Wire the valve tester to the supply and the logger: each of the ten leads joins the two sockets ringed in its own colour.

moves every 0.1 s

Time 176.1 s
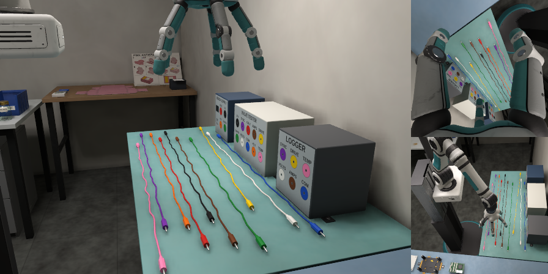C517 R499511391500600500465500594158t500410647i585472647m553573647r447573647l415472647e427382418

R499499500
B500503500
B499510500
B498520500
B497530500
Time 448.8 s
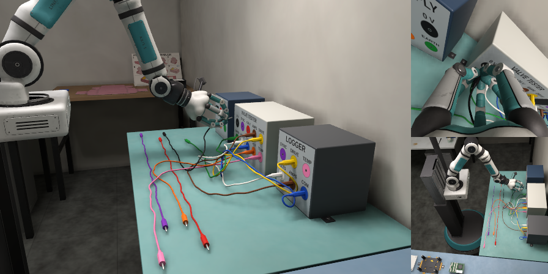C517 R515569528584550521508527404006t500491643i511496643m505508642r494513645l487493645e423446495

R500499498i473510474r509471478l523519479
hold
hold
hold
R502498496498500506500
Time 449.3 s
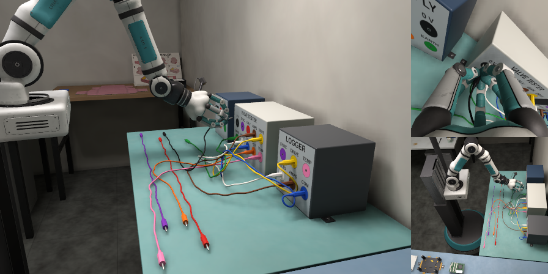C517 R516569527583551521508527404006t500491643i511496643m505508642r494513645l487494645e424446495

R505498493497500512500
R507497492497500514500
R506499492497500513500
R505500495498500508500t501513491i472511473m489483486r508470478
R505503497
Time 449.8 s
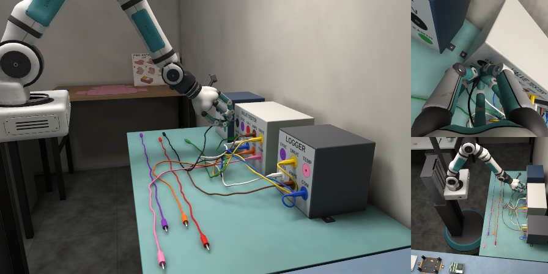C517 R519570524572567518503523403006t500491643i511497643m505508642r494513645l487494645e421443491

R504504498
R502503498
R501502498
R501501499
R502500500
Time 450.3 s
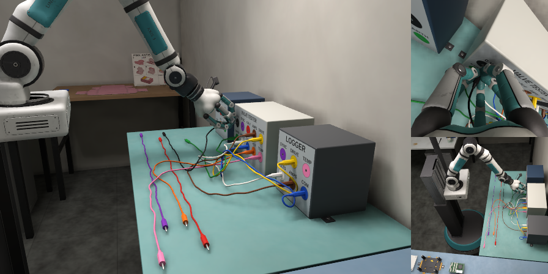C517 R520571524572567518503523403006t500491643i511497643m505508642r494513645l487494645e423444491

R503499500i472511472r508470478l523520479
R503498500
hold
R502498499
hold
Rt501512492m490484487r507470478
hold
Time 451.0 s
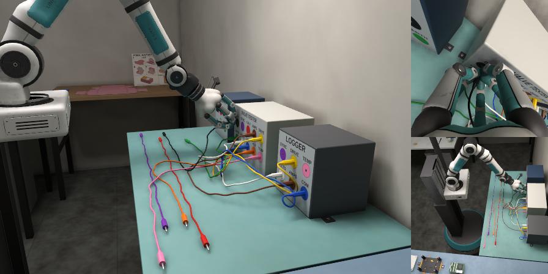C517 R521571525572567518503523403006t500491643i510497643m505508642r494513645l487494645e423444491

R502498499500500498500t501516489i469512466m487480482r511466471l527522473
R500499498501500493500t501520486i465513460m484476477r514463465l532523467
R498500498503501486500t501521484i465513458m483475475r515462463l533523465
R498500498505501483500t501520485
R499499498505500482500t501520485i465513457
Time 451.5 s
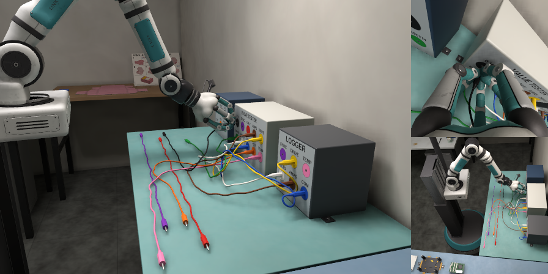C517 R521572524581555520507525404005t500491642i510497643m505508642r494513644l487494644e426447493

R500498499505500482500
R500498499505500481500t501520485r514462464
R500499499505500481500t501520484i470509472m485474474r515462462l533522463
R501499499505500484500t500522482m482472469r521467465l536514466
R502496500502500495500
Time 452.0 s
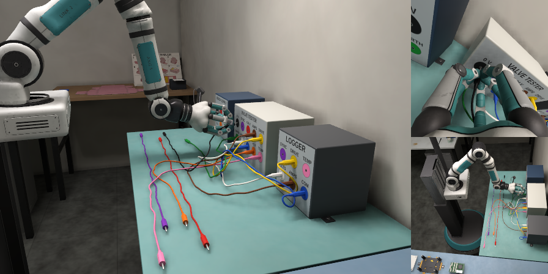C517 R520572524594526524515530406004t500492642i508498641m504508642r495513644l488494644e436458498

R504494500498500506500
R506494501497500511500
R508496501498500511500l532517468
R509497501499500504500
R509498502501500496500l532517467
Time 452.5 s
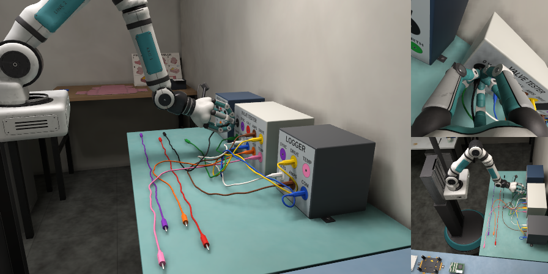C517 R522571525589539523512528405004t500493642i508499641m504508642r495513644l490492643e432452496

R509500502502500492500
R511500502503500491500
R512499502502500493500
R513499502
R516499503
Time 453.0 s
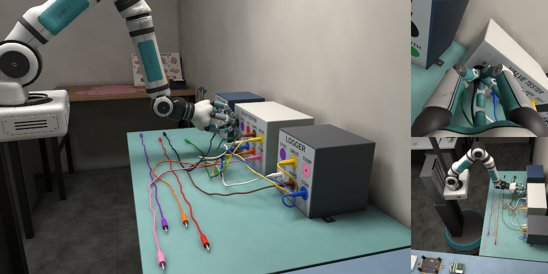C517 R522572525593529524515529406004t500493641i508499641m504508642r495513644l490492643e435457497

R518498503
hold
hold
R519499504500500499500
R521499504500500500500
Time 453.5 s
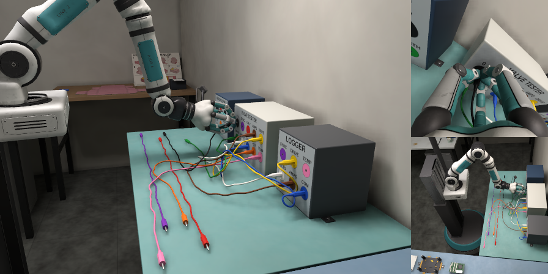C517 R523571525592530524515529405004t500493641i507499641m504508641r495513644l490492643e435457497

hold
hold
hold
hold
R522499504500501499500
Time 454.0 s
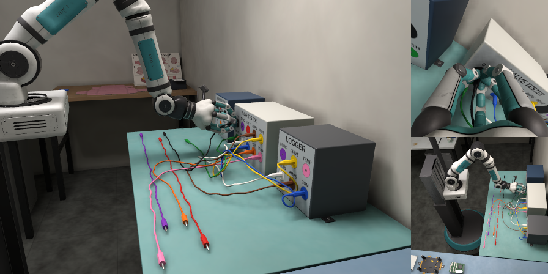C517 R523571525592531523514529405003t500493641i507499640m504508641r495513644l490492643e435456497

R524499505500500500500
R524499505
R519500503500500499500m482472470l532517468
hold
hold
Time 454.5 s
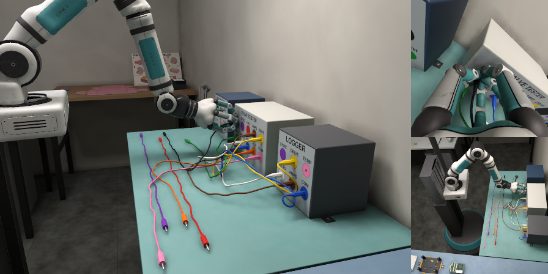C517 R525571526592532523514528405003t500494640i508499640m504508641r495513644l490492643e435456497

R510500501500500499500
R501499499500500500500
R499499498
R499499498
hold
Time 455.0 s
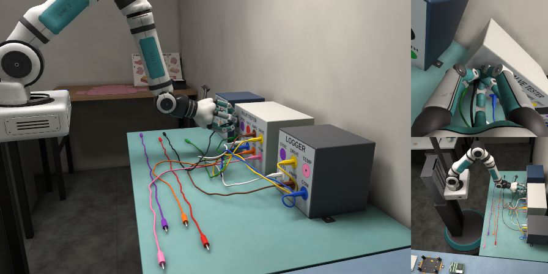C517 R524571526592532523514528405003t500493641i508499641m504508641r495513644l490492643e434455497

hold
Rt500518486i474507476m484475474r518469470l530515472
Rt500505496i488503491m493488490r509482486l515509488
R498498498t500489503i507496503m506505502r496500499l496502500
R495497498t500484505i515494506m510512505r491507502l488499503
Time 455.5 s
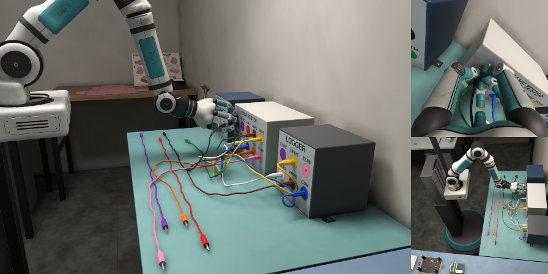C517 R524570525592532523514528405010t500488642i511496642m506509642r493514645l487490644e434455497

R490495497r490507502l487500503
R485491495r491506502l488501503
R482486492501501501500t500497501r497502501l495502501
R480483487501502503500l500501500
R482484477503503506500r502499500l502501500
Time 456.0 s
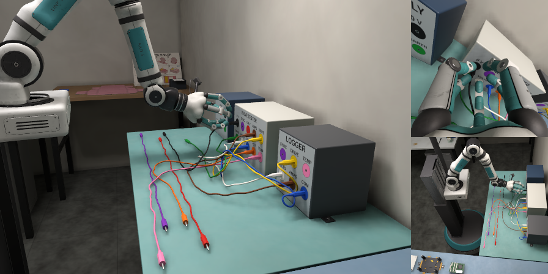C517 R515564521591535522511530405032t500476646i523493647m514519646r484520647l476492647e427448494

R486487466505506510500
R489492456507509514500
R491495450507511516500
R492498447507512516500
R492500447507513515500
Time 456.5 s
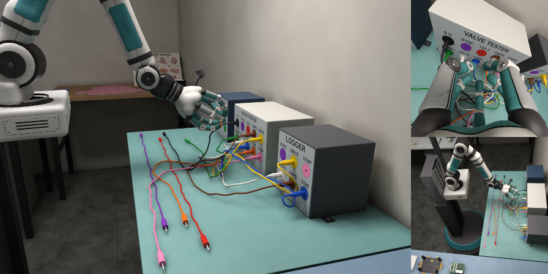C517 R510562496582556512485541410032t500476646i523493647m514519646r486519646l477493647e414437480

R492502447506514514500
R493503448506515513500
R493504448506515513500
R492505448506516514500
R492506448506518513500
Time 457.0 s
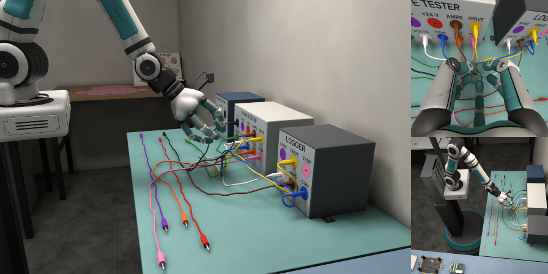C517 R505565467567574498450543425032t500476646i523493647m514519646r486519646l477493647e407434471

R493507448506519513500
R493509448506519513500
R493509448507520512500
R493510448507520512500
R493510447507520512500
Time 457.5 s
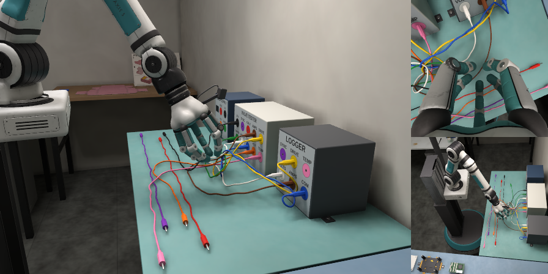C517 R501571440545589489418536455032t500476646i523493647m514519646r486519646l477493647e410435463

R493511446507520512500
R493511447507519512500
R492512448506519513500
R493512449505518514500
R494512452504517513500
